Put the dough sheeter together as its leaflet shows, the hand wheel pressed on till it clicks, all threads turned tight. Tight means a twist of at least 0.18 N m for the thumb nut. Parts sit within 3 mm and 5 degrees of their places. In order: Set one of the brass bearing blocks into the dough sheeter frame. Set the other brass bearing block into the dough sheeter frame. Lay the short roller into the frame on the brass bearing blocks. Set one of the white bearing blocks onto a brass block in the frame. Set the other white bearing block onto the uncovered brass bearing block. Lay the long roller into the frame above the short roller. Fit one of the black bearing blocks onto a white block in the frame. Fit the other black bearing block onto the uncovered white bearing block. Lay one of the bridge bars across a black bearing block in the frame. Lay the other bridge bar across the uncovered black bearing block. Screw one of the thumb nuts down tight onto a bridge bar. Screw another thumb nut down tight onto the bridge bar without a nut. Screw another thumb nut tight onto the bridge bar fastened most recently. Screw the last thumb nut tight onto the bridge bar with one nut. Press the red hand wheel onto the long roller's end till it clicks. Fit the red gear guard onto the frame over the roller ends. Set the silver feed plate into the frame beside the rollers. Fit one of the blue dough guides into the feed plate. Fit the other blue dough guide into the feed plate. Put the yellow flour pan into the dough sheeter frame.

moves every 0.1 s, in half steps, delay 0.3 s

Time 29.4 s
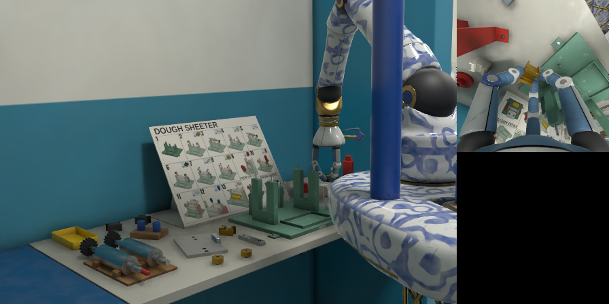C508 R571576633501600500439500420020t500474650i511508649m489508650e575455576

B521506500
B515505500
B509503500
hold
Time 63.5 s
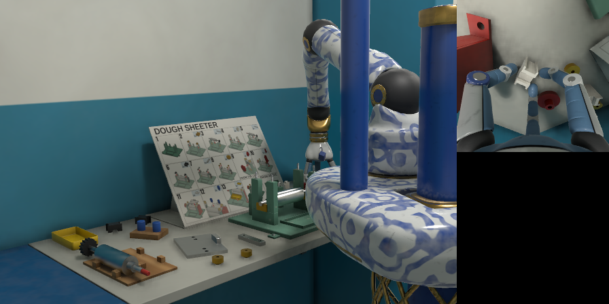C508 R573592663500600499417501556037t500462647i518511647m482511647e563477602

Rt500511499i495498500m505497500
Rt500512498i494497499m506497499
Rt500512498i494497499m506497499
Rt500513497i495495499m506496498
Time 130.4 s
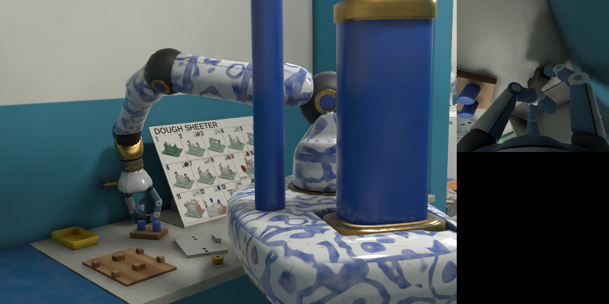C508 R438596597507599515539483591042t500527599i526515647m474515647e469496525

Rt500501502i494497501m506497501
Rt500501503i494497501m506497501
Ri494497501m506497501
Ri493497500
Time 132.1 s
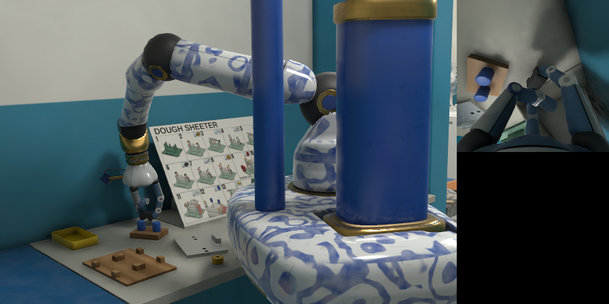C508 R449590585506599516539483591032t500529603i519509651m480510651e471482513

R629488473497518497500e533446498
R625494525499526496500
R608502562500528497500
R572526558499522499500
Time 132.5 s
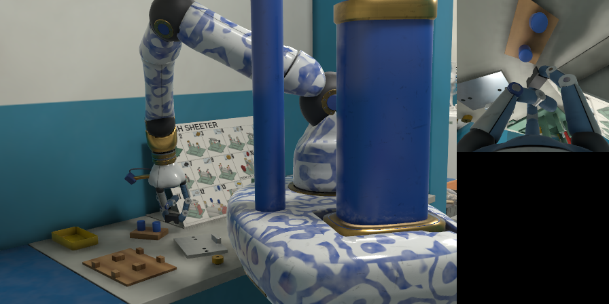C508 R472587572506599515545483588032t500529603i519509651m480510651e478466506

R537546531499512499500
R513536510
hold
R500500500
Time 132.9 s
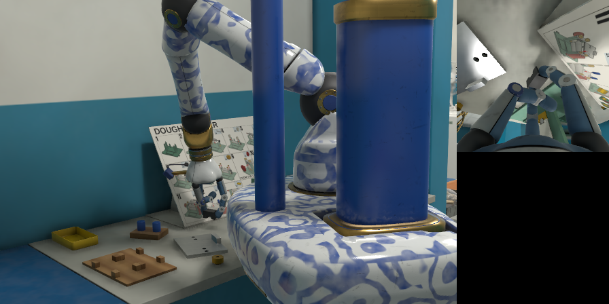C508 R488592581509599513558484580032t500529603i519509651m480510651e480468520

hold
hold
hold
R500502500
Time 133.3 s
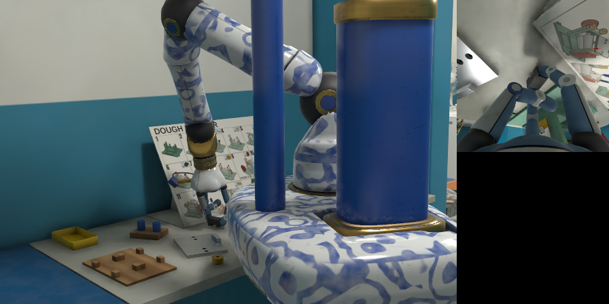C508 R489594581510599513558483580032t500529603i519509651m480510651e479469521

R500506500
R500508500
R500510500
R501510501
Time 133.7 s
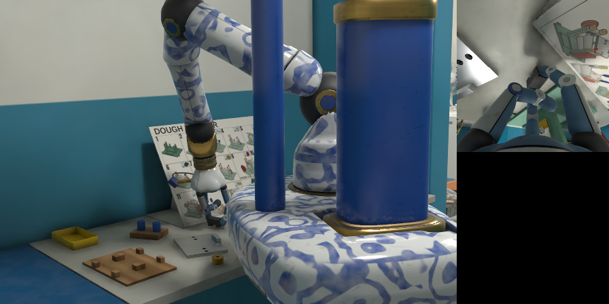C508 R489594581510599513558483580032t500529603i519509651m480510651e479469521

R501510501
R500498500
hold
hold
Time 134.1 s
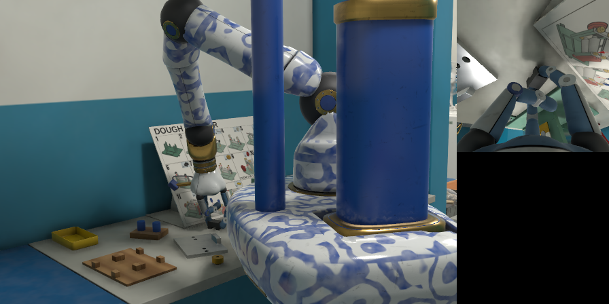C508 R489596582510599514558483580032t500529603i519509651m480510651e479470522

hold
hold
hold
Ri506503500m496502500
Ri507504500m493504500
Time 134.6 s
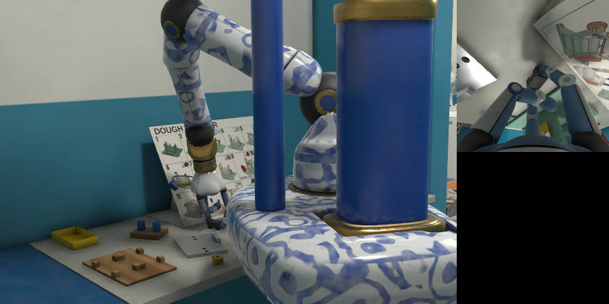C508 R489596582510599514558483580032t500529603i519509651m479510651e479470522

Rm492505500
Ri505504499m495504499
Rm499502498
Ri502503498m500502498
Ri501502498m500501498
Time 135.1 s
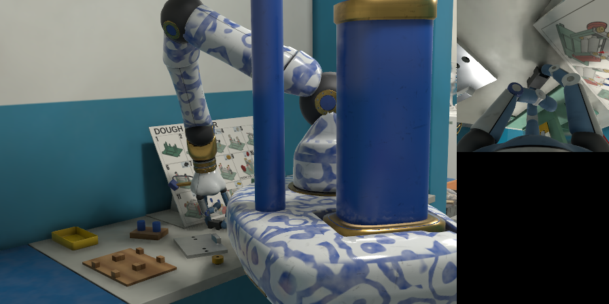C508 R489596582510599514558483580042t500529603i525513651m473513651e479470522

Ri500501498m501500498
Ri499500498m501500498
hold
hold
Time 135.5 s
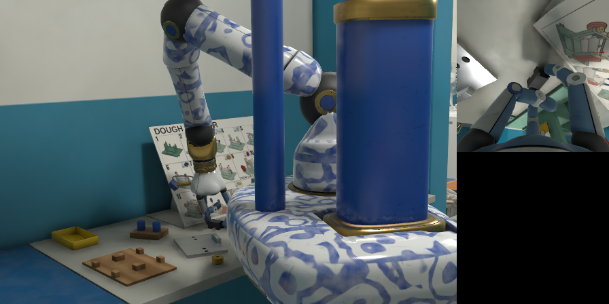C508 R489596582510599514558483580044t500529603i527515649m473515648e479470522

hold
R501484499
R501468499
R500472500
R500490500
hold
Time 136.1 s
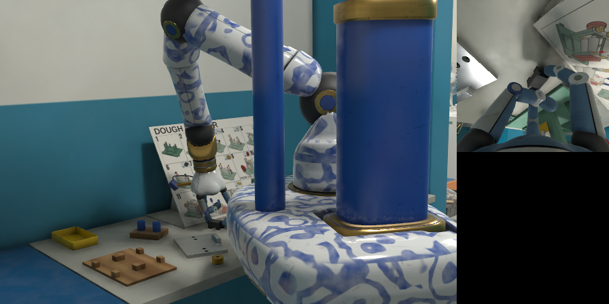C508 R489594581510599513558483580043t500529603i526515647m474515647e480468520

hold
R510484513490500507500t500488519i492495500m508496500
R519470524482500513500t500452542i497498500m503498500
R521476530479500516500t500451539i500500499m500500499
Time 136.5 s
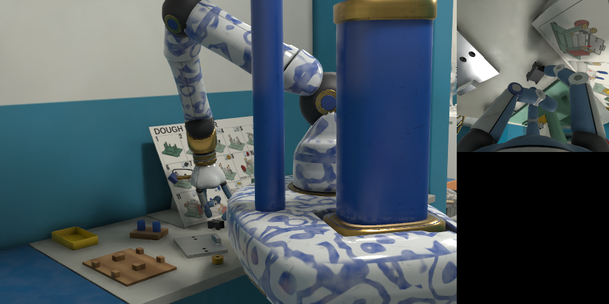C508 R489591581510599514558483580043t500529603i526515647m474515647e480467520

R517490523483500511500t500461522m497502499
R510498513490500507500t500480506m497501500
Rt500490502i501501500
hold
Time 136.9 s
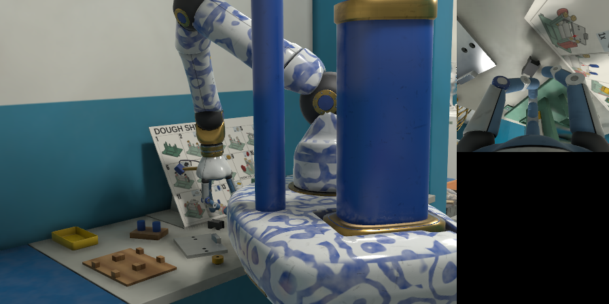C508 R492587586501600501559499581032t500482644i524514646m477514646e487464531

R500500500
Rt500490501i495497501m505497501
Rt500490500
Ri495497500m506497500
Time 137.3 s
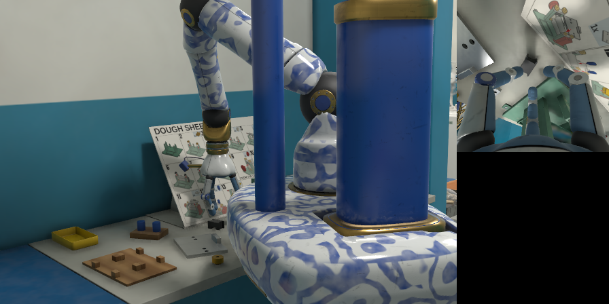C508 R492587586499600499558501581041t500472646i525514646m475514647e488464532

Ri496498499m504498499
hold
hold
hold
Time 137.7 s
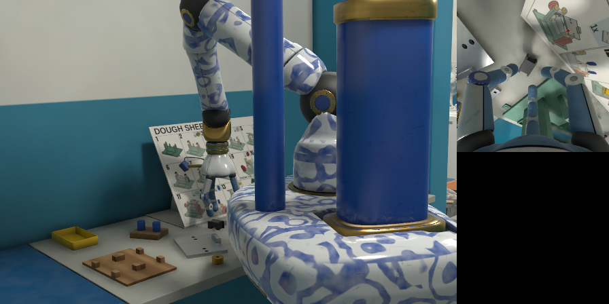C508 R492587586499600499559501581040t500463646i520512647m480511647e488464532

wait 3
R500518500
R501534501500502500500
R501538501
R500528500
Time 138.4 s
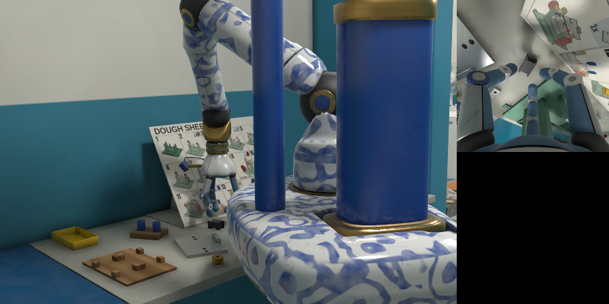C508 R492588586500600499559501581038t500462646i518511646m481511647e488464533

R500516500
R500506500
hold
hold
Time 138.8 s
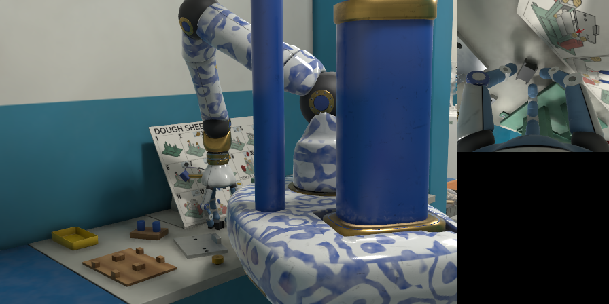C508 R493595587500600499559501581038t500462646i518511646m481511647e487468536

Rt500509501i496497501m504498501
Rt500505503
Rt500505503i496497501m504498501
Rt500508501i496498501m504498501
Rt500511499i495498500m504498500
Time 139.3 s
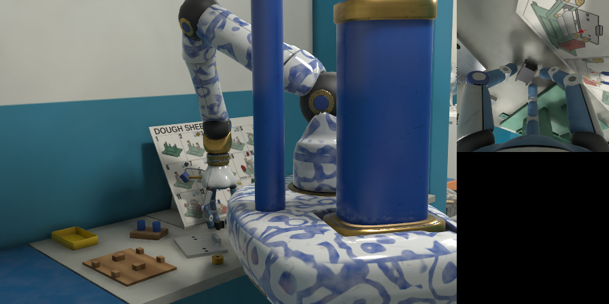C508 R493595586500600499559501581031t500468648i516509647m483509647e487468536

Rt500512498i495497500m505497500
Rt500513496i495496499m505496499
Rt500515495i496494499m505495499
Rt500516494i496492498m505492498
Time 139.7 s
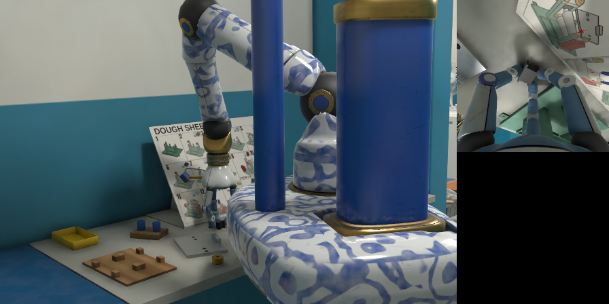C508 R493595586499600499559501581023t500473649i513509648m486509649e487468536

Rt500516494
Rt500517493
Rt500518492
R500494500
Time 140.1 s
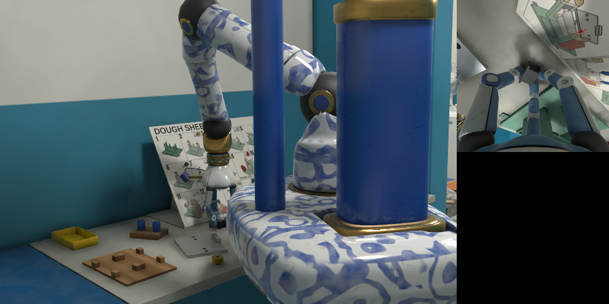C508 R493595586499600499559501581021t500476649i512510650m488510650e487468536

R500462500
R501424501e511458460
R511388506e524440450
R524370510500502500500e537434452
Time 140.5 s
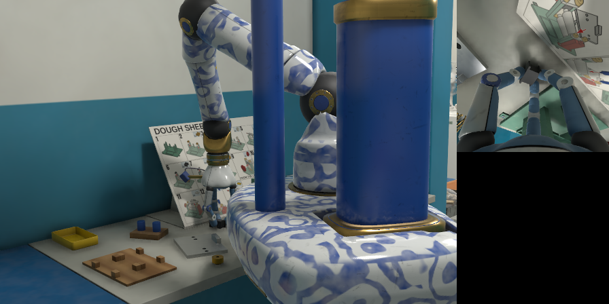C508 R493592587500600499559501581021t500477648i512511650m488511650e488466535

R550374521499506499500
R574386531499508499500
R598410543499510499500
R616430550499512499500
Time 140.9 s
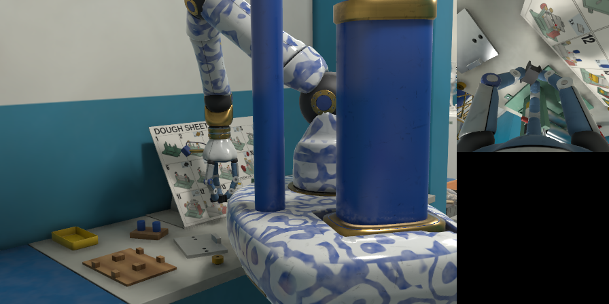C508 R496570588499600500560501580020t500478648i511511650m489512650e495453526

R628456556499512499500e541494546
R630474559500512500500e536506558
R632484557501512499500e536514566
R632488557501514499500
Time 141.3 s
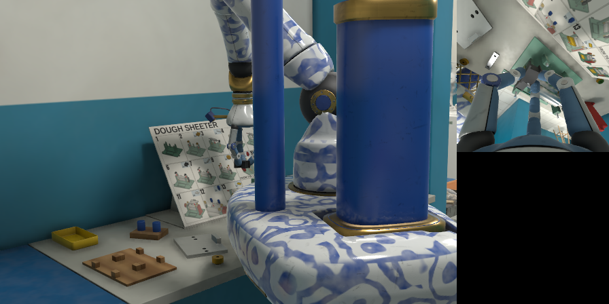C508 R520552598499600499566501575020t500478648i511511650m489512650e506447531

R626508555500512497500
R612532549500510497500
R572554532501506499500
R530560513
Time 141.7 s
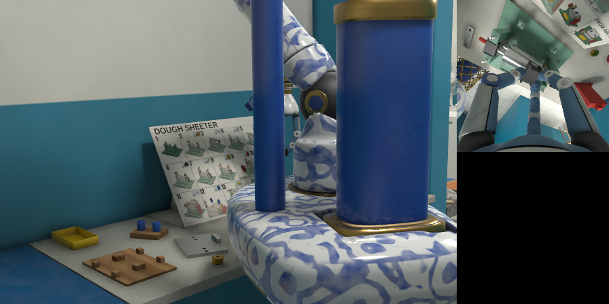C508 R544550608499600500572501569020t500478648i511511650m489512650e514451546

R507540501501502499500
R500516500
hold
hold
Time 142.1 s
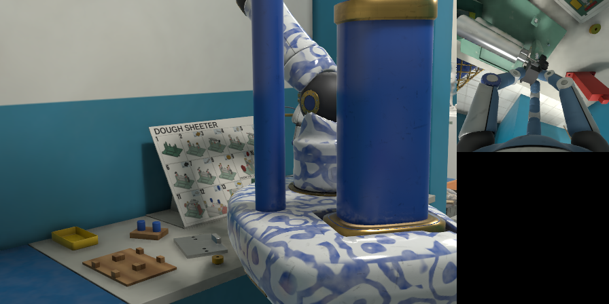C508 R557561614499600499575501566020t500478648i511511650m489512650e518457556

hold
hold
hold
hold
